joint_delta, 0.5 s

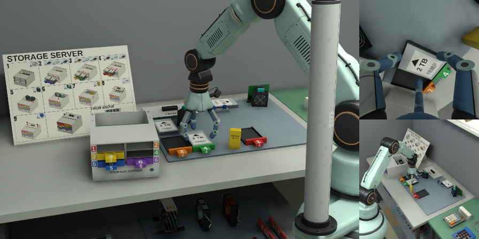R joints -8 36 94 -1 43 -150, 514 71 43, -1 0 -100, -93 37 1, 82, tips 0 -49 146, 43 24 147, -43 25 146. Torso joints 284. Base. Camera -618 955 763, 74 -53 -43, -57 -82 2

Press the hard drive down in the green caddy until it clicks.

R506483532505478750482t500508500i487493499m512493499 B500500500
